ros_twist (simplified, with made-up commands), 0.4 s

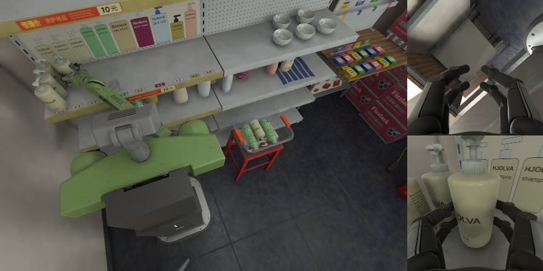R 724 309 1109, 80 58 -17, 59 -81 0, 65, tips 18 -41 146, 18 40 146, -18 41 146, -18 -40 146. L -67 235 452, -97 14 -19, 4 -71 -71, 20, tips 18 18 146, 18 -18 147, -18 -18 147, -18 18 147. Base. Camera -269 -109 1863, 45 -16 -88, -34 -94 0

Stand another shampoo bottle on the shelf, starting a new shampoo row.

right_twist: {linear: {x: 0.001, y: -0.001, z: -0.012}, angular: {x: 0.00, y: 0.00, z: 0.00}}
right_gripper: {position: 0.050}
right_thumb: {thumb_x: 0.000, thumb_y: 0.000, thumb_z: 0.000}
right_index: {index_x: 0.000, index_y: 0.000, index_z: 0.000}
right_middle: {middle_x: 0.000, middle_y: 0.000, middle_z: 0.000}
right_ring: {ring_x: 0.000, ring_y: 0.000, ring_z: 0.000}
left_twist: {linear: {x: 0.000, y: 0.000, z: 0.000}, angular: {x: 0.00, y: 0.00, z: 0.00}}
left_gripper: {position: 0.019}
left_thumb: {thumb_x: 0.000, thumb_y: 0.000, thumb_z: 0.000}
left_index: {index_x: 0.000, index_y: 0.000, index_z: 0.000}
left_middle: {middle_x: 0.000, middle_y: 0.000, middle_z: 0.000}
left_ring: {ring_x: 0.000, ring_y: 0.000, ring_z: 0.000}
cmd_vel: {linear: {x: 0.000, y: 0.000}, angular: {z: 0.000}}
